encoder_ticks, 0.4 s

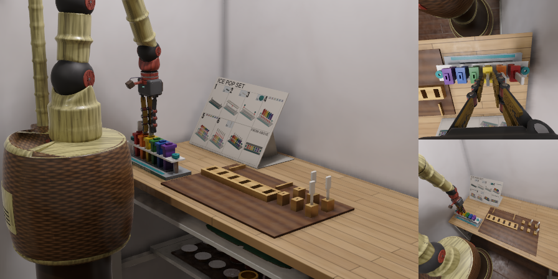R joints -39 8 30 114 0 27 27, 371 272 150, 0 0 -100, -20 98 0, 22. Torso joints 273. Base. Camera -406 -1923 767, 40 87 -28, 91 -42 0
1609,2141,2389,3347,2048,2360,2353,22,273,0,0,2048

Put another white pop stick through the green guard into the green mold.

1620,2103,2366,3360,2041,2407,2348,30,273,0,0,2048
